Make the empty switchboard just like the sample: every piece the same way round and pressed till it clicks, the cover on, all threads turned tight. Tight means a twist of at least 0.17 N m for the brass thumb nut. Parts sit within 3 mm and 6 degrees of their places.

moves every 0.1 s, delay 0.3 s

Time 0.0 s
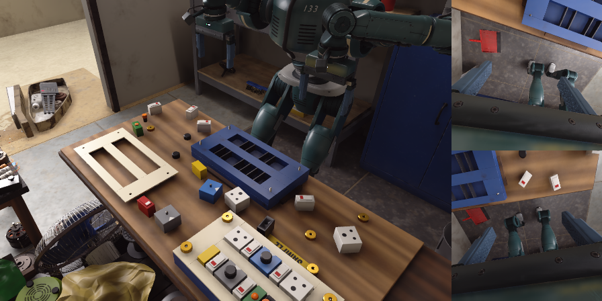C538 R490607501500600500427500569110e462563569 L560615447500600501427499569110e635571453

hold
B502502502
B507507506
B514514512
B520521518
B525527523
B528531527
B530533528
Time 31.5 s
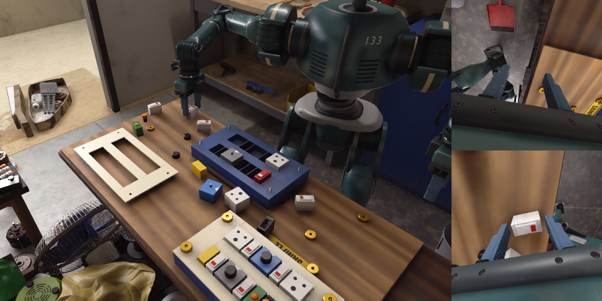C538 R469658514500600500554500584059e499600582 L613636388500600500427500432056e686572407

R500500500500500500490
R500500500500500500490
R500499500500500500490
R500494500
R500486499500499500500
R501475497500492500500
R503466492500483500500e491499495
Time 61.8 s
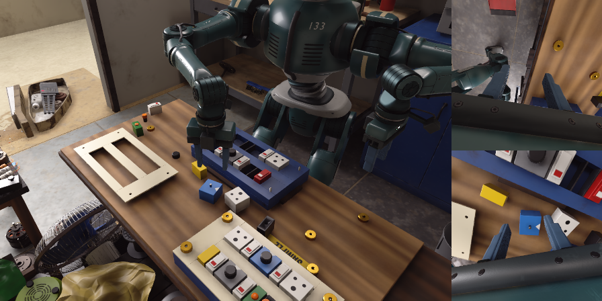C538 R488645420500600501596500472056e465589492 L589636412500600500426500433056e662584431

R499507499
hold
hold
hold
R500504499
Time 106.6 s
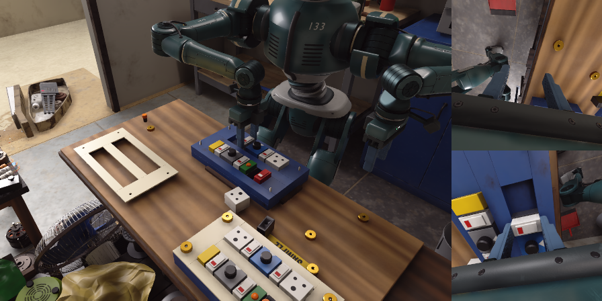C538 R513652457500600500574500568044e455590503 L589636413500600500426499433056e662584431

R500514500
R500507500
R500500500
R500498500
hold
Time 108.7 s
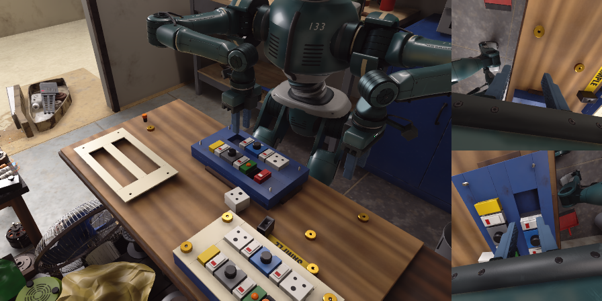C538 R506641461499600500574500568032e450585510 L571636405500600500429500429052e645573419

R451501526 L447501476500497501500
R450500527e490502553 L447503475499497500500
R450500527e494499553 L449507476499497500500
R450500526 L458518481499497501500
R450500526 L468527485499497501500
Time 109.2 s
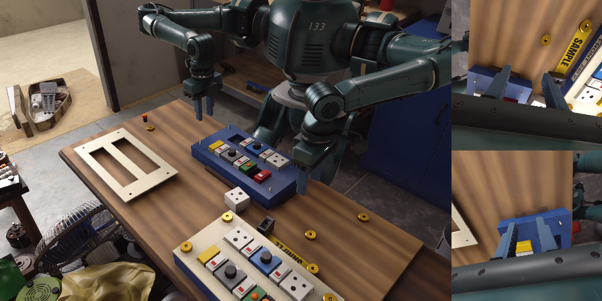C538 R479640477500600500574500568032e438586540 L541637393500600501434501425052e613568411

R450500527 L482526490
R450501527 L495518495
R451502527 L501509498
R452505526
R459515521
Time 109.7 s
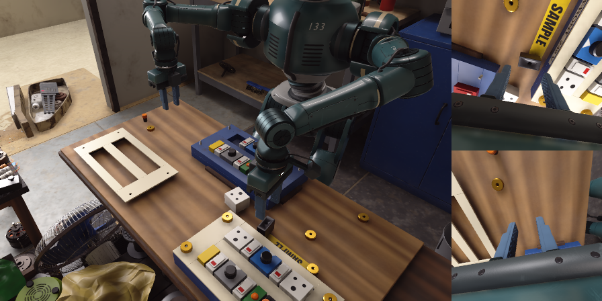C538 R452640493500600500574500568032e438588567 L520647385500600500438500422052e589576411

R469524516
R482523509
R493517504
R499509500
hold
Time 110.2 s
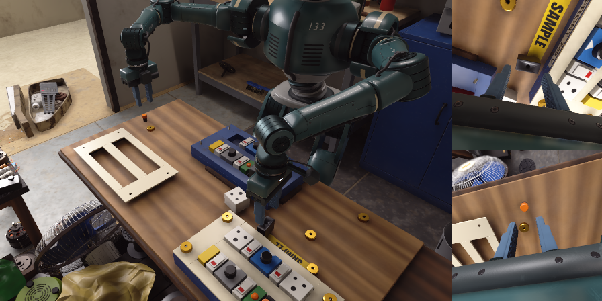C538 R429646507501600500574500568032e442590580 L520650385500600500438500422052e589577411

hold
hold
L500505500
L500510500
R500500500 L500516500e496504500
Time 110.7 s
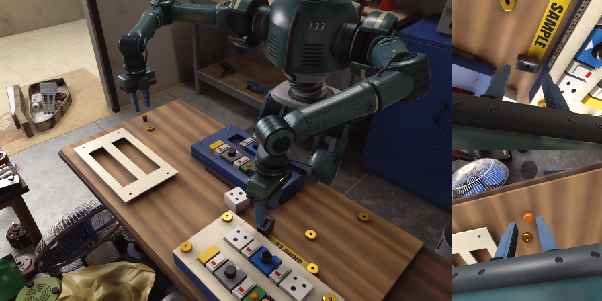C538 R427651508500600500574500568032e442591580 L520650385500600500438500422052e589577411

L499518500500499500500
L500516500
L500512499500500500500
hold
L500501500
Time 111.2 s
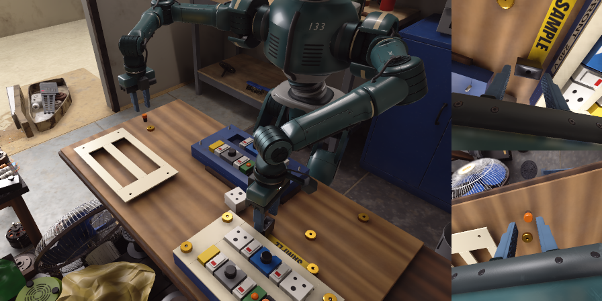C538 R427651508500600500574500568032e442591580 L520657385500600500439500421052e588579411

hold
hold
L500500500500500500460
L500500500500500500460
L500500500500500500460
L500500500500500500490
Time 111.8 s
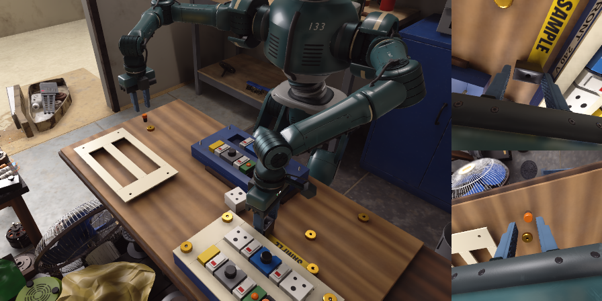C538 R427651508500600500574500568032e442591580 L520659385500600500438500421051e588581411

L500499500500500500490
L500495500500500500490
L500487501
L500475503500501500500
L499466507500502500500
L498464520500503500500
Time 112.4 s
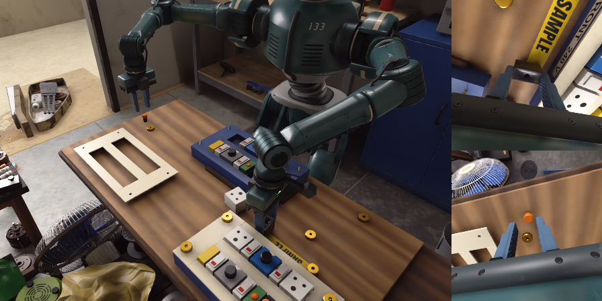C538 R427651508500600500574500568032e442591580 L520658385500600500438500421044e588580411

L497467532500504500500
L496478543500505499500
L495490548501505499500
L494498551501505500500e499488504
L495502550500505500500e496490504
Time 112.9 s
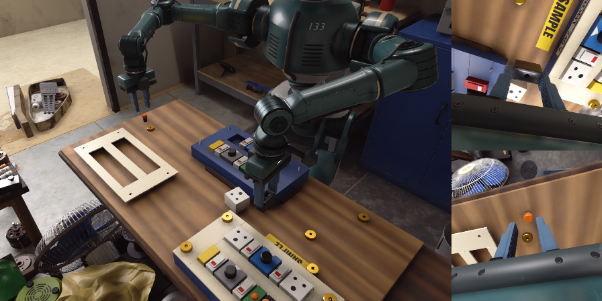C538 R427651508500600500574500568032e442591580 L519641393499600499435499424044e592571412

L496506545500505500500e493495503
L496510538501504500500e491497503
L497512523
L499511510500501500500
L500507503
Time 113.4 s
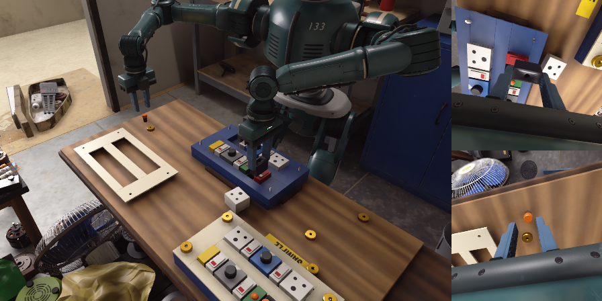C538 R427651508500600500574500568032e442591580 L518640420500600499428499431044e591565414

hold
hold
hold
hold
hold
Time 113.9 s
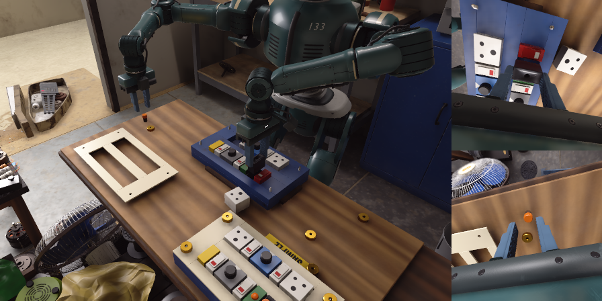C538 R427651508500600500574500568032e442591580 L517644427500600500426500433044e588565414

L500500499
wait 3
L499504500
L499509500
L500510500
L500508500
L500508500
L500507500
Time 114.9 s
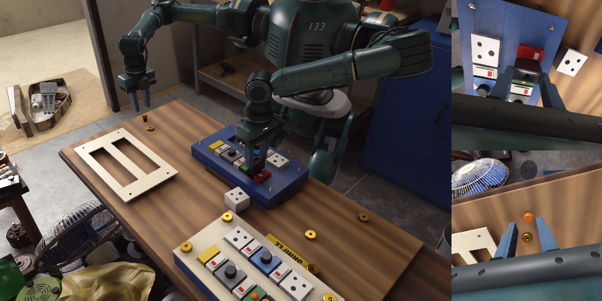C538 R427651508500600500574500568032e442591580 L517646427500600500426500433044e588567414

L500506500
L500506500
hold
hold
R501504500 L501506500
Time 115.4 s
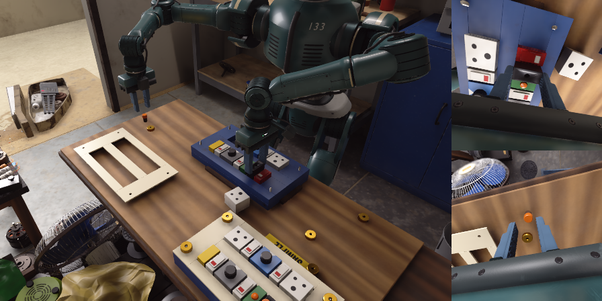C538 R427651508500600500574500568032e442591580 L517650427500600500426500433044e587569413

R502509500 L501511500
R501514500 L501513500
R501517500 L501513500
R500515500 L501516500
R500511500 L501518499
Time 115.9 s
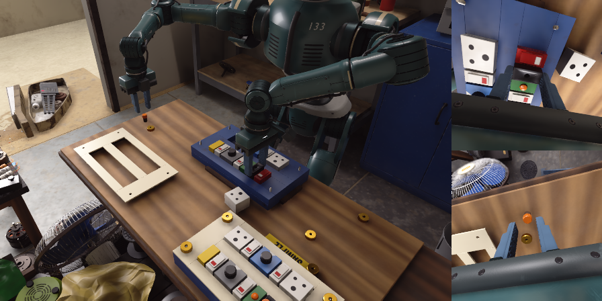C538 R427653508500600500574500568032e442592580 L517652427499600500426499433044e587570413

R500505499 L501516500
L501515500
L501508500
L501502500
L501500500
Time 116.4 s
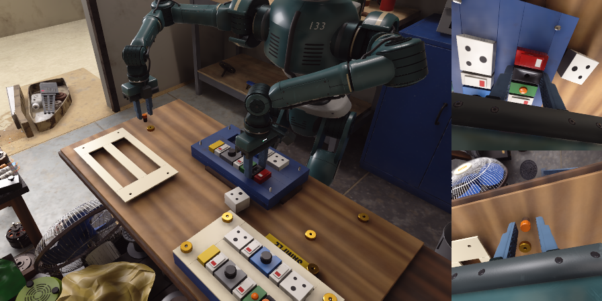C538 R428659508500600500574500568032e442593580 L517654427499600500426499432044e586571413

hold
hold
hold
R500500500500500500468 L501500500500500499512
hold
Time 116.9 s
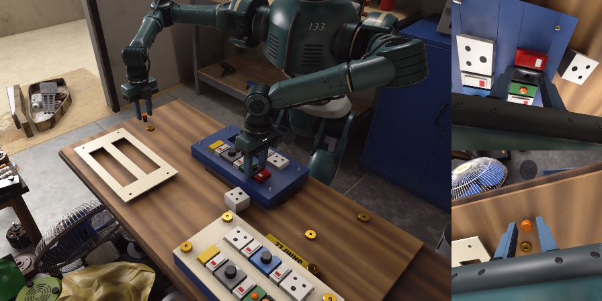C538 R428659508500600500574500568032e442593580 L517653427499600500426499432044e587571413

hold
hold
hold
hold
R500499500 L500499500
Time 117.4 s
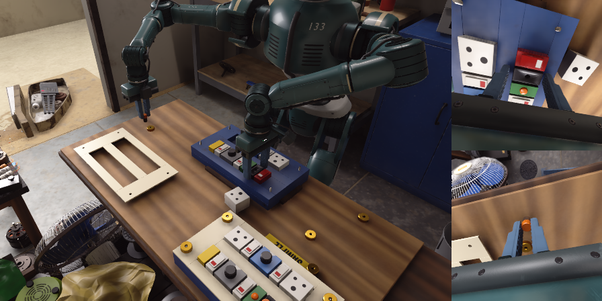C538 R428659508500600500574500568015e442593580 L517654427500600500426500432056e586571413

R500494500 L500493500
R500486500 L502486500
R502472498 L516479498
R507463494e499490498 L532477495e517493500
R519464484 L545482493e548488498
R530471474 L553488491501500501500e558492500
R538483467 L557492491e561498503
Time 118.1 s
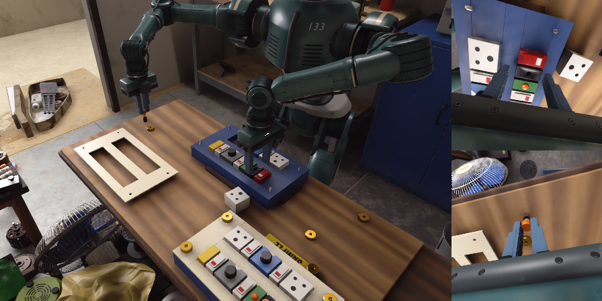C538 R428653508500600500574500568014e442592580 L520648426500600499426500432056e590568413

R541494465 L556494492e560504506
R542500464 L556495492e560508511
R542501464 L556495491e560514515
R543500464 L556494491501500500500e559520520
R543500464 L555494491e557528524
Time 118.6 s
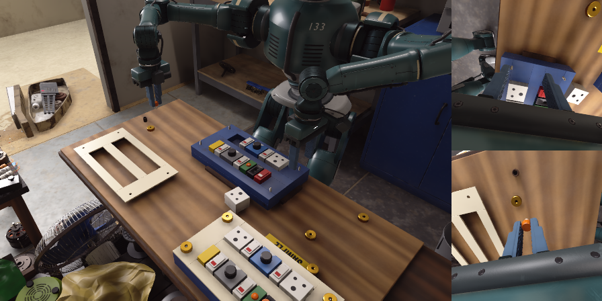C538 R444640493500600500574500568014e438587567 L548640420499600500426499432056e621565413

R542500464 L552495492
R542500464 L547496492
R542500464 L534496494
R542500464 L521498496
R541500464 L510499498
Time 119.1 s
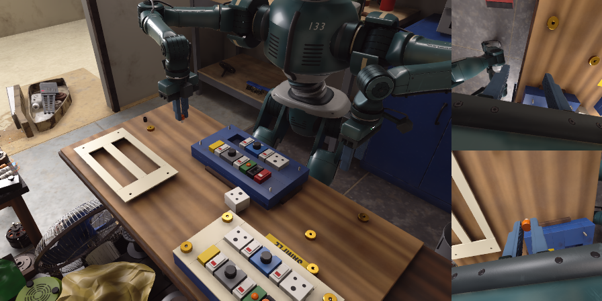C538 R467640472500600501574500568014e438585540 L578637415499600500426499432056e654578424

R542501464
R542500464
R542500464
R542500464
R541501465
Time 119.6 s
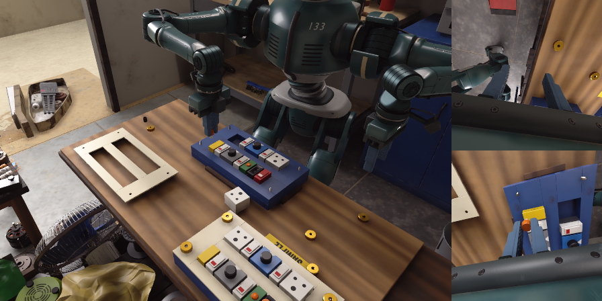C538 R489640451500600501574500568014e448585512 L589636412500600500426500432056e662585431

R538504467
R532508472
R520511482
R509511491
R502507497
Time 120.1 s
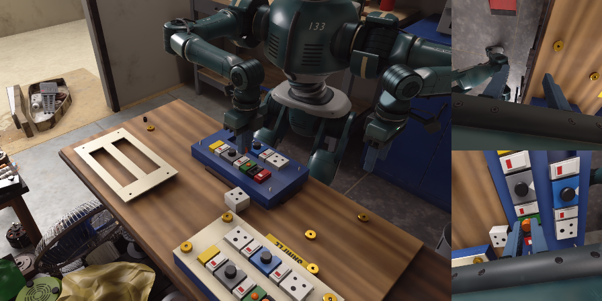C538 R511641431500600501574500568014e468585491 L589636412500600500426500432056e662584430

hold
hold
hold
hold
hold
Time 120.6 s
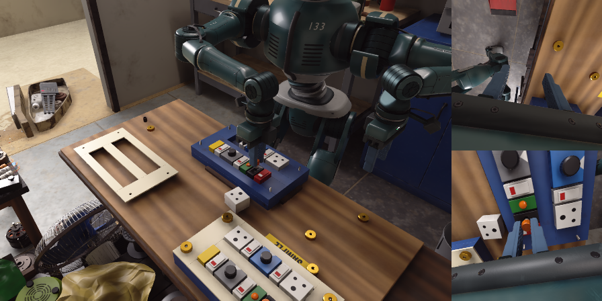C538 R517645425500600500574500568014e474588486 L589636412500600500426500432056e662584430

R500502500
R500504499
R500506499
R500506500
R500507500
R500507500
R500506500
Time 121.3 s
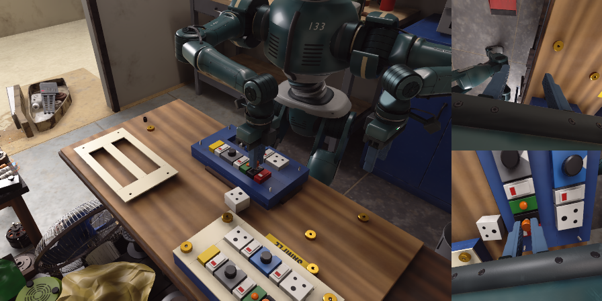C538 R517646425500600500574500568014e474588486 L589636412500600500426500432056e662584430

hold
hold
R500507500
R500512500
R500515500
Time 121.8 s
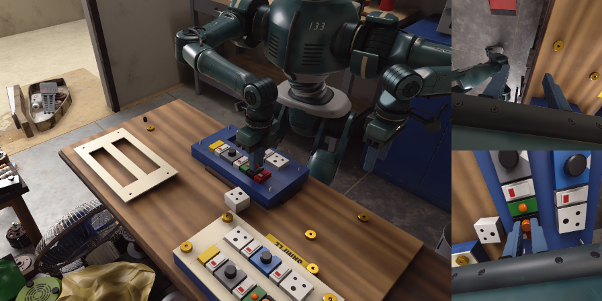C538 R517648425500600500574500568014e474590486 L589636412500600500426500432056e662584430

R500517500
R500515500
R500514500
R500507500
R500499500
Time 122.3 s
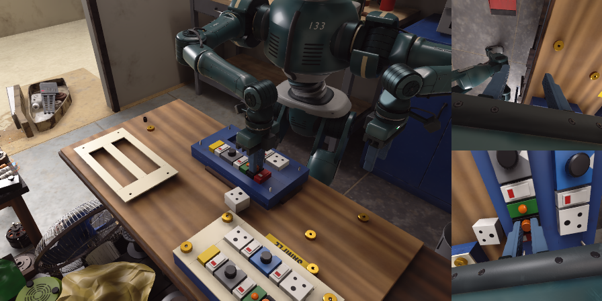C538 R517650425500600500574500568014e474590486 L589636413500600500426500432056e662584430

R500498500
R500497500
hold
hold
R500497500500500500512 L500500500
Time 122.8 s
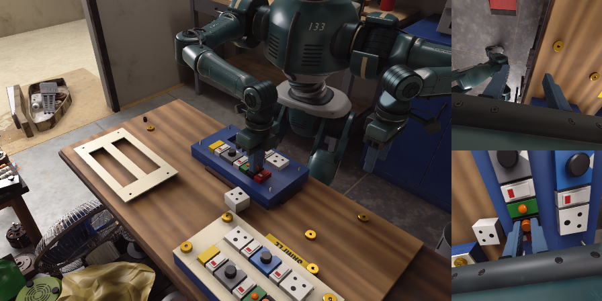C538 R517650425500600500574500568014e474590486 L589636412500600500426500432056e662585430

hold
hold
hold
R500500500
R500495500 L496500500500494500500
R497489501500500500521 L491500499500486500500
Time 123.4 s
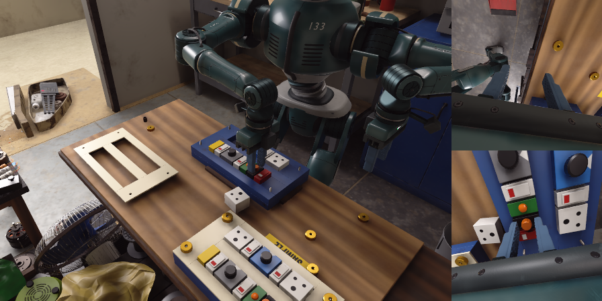C538 R517649425500600500574500568026e474590486 L589636412500600500426500432056e662584430

R482488506 L484500498500476500500
R465491511 L476500498500467500500
R454495515 L467500497500462500500e471478480
R450499516 L462500496500462500500e465475479
R448500517 L459500496499461500500
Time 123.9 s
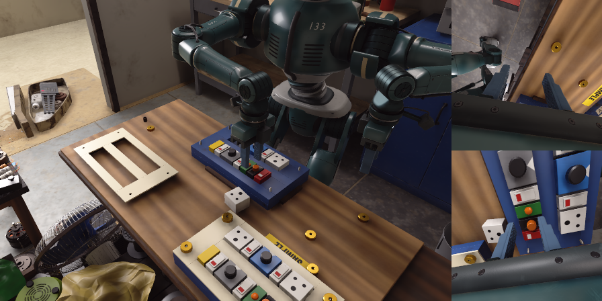C538 R512645427500600500574500568042e471588488 L583636412500600500448500415056e659582428

R447500517 L458501496499461500500
R447500517 L458501496500461501500
R447500516 L458500496500461501500e458485488
R448500516 L458500496499461501500e457485491
R447500517 L458500496499461501500e457490493
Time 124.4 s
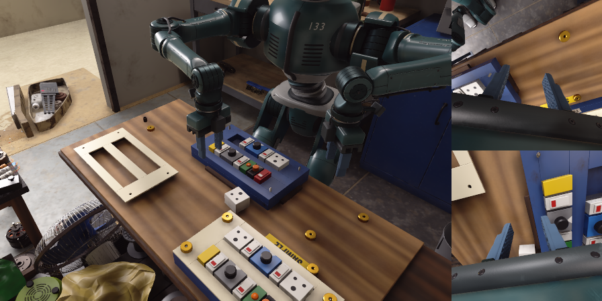C538 R484644437500600500574500568047e454587503 L561636411501600500518500402056e638570417

R447501517 L459500495499461500500e457491496
R448500517 L459500496500461500500
R447500517 L458500496500461501500
R447500516e492497521 L457501496499461501500
R448500516 L458502496499462501500
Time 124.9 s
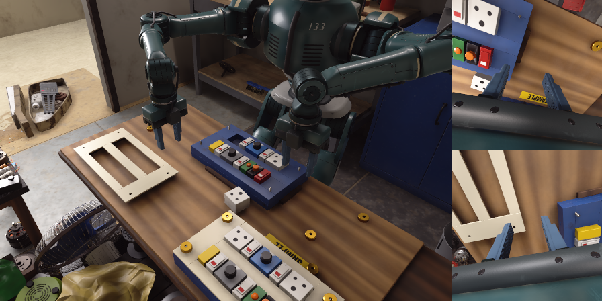C538 R455644448500600500574500568047e444588520 L538637409501600500580499440056e614563413

R448499516 L459503496499462501500
R448501517500500501500 L461508496499462500500
R448503517 L464515496499462500500
R453509515 L473521497500465501500
R463515511 L484523498500471501500e481510504
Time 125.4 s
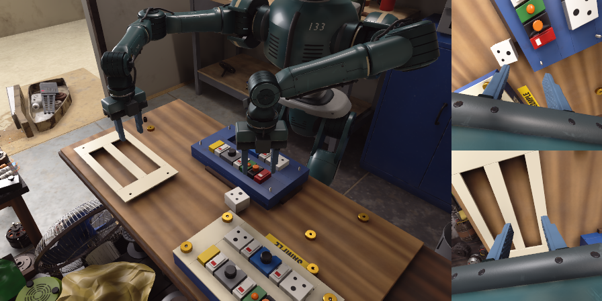C538 R426644458501600500574500568047e440588530 L515638408500600500600500510056e590563415

R479516506 L494519498499483501500e488504503
R491514503 L498513499499493501500e497502501
R498508501 L500506500e499503499
R500503500
L500500500500500500500
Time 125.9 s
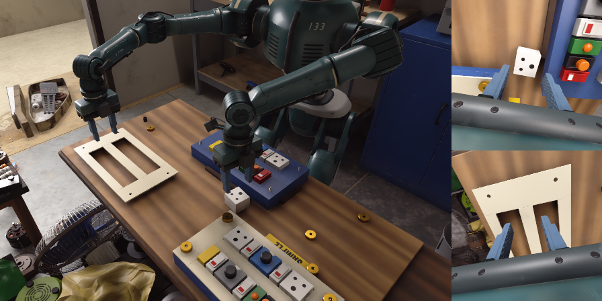C538 R407650465500600500574500568047e440591532 L504649408500600500582500557056e575568418

hold
hold
L499504500
L498509499
L498515499
L499519499
